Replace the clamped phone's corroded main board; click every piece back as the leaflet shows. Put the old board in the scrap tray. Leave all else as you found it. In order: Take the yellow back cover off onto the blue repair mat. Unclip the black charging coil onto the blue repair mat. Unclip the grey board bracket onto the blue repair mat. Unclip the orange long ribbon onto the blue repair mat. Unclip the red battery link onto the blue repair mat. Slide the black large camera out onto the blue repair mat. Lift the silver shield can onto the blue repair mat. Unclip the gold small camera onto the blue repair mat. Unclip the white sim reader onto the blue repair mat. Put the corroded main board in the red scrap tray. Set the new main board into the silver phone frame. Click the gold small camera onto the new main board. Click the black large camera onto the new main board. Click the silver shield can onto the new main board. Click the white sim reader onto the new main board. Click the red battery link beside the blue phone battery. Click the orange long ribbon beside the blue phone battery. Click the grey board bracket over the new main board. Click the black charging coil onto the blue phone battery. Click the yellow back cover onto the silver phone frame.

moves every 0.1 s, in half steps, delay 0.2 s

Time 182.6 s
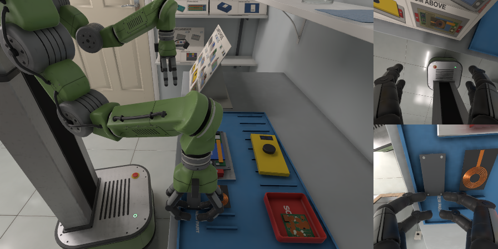C537 R500610312499598479600500494029t519476631i518521631m482512627r482487627e432567356 L477582453500600500519500402126t518574647i518426647m482426647r482574647e405545457

hold
hold
R500498500t500507497i500489495m500501501r500498501
R500494500t499505497i500490496m500503502r500496502
R500488500i500492496m500505502r500495502
R498484501t500504498i500494497m500505502r500495502
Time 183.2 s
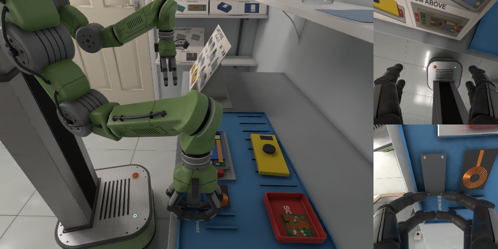C537 R500610312499598479600500494028t519477632i518521632m482507626r482492626e432566355 L477582453500600500519500402126t518574647i518426647m482426647r482574647e405545457

R501480508500496500500t500503499i500495498m500504502r500496502
R506476517500488500500t500503498
R516472535500474500500t500505498i500492497m500499500r500501500
R523474551500460500500t500506497i500491496m500497498r500503498
R532474571500448500500t500508497i500489495m500495497r500505497
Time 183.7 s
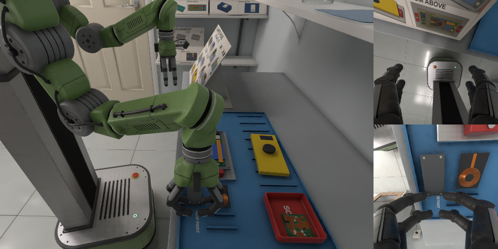C537 R501606314500598479600500498028t518477631i518521631m482513629r482486629e433566356 L477582453500600500519500402126t518574647i518426647m482426647r482574647e405545457

R537476582500438500500t500508496i500488494
R540480589500432500500
R541484591500432500500i500488495m500499500r500501500
R543486590502432499500t500507497i500489495m500500501
R545488589502430499500t500506497i500490495m500501501r500499501
